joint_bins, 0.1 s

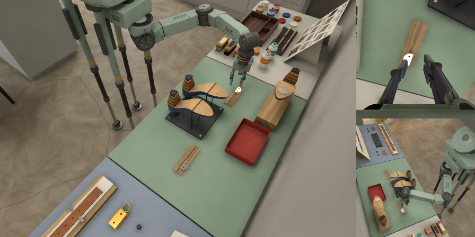R joints -61 98 81 92 81 98 37, 745 130 889, -1 -2 -100, -94 -35 2, 39. Torso joints 606. Base. Camera 979 -734 1732, -33 47 -82, 82 58 0

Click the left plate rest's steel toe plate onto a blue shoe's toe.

130 127 130 124 132 127 149 83 128 128 128 128
